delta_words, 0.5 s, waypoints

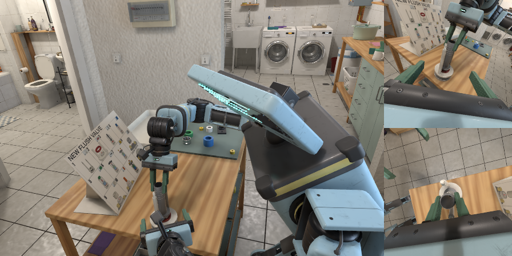R -145 577 668, -10 93 -34, -95 1 30, 31. L -112 575 533, -23 30 93, 97 -2 25, 110. Base. Camera 1553, -3 47 88, 100 6 0

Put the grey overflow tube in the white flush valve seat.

R down 11 tipaway 0 close 11 L right 0 B500500500
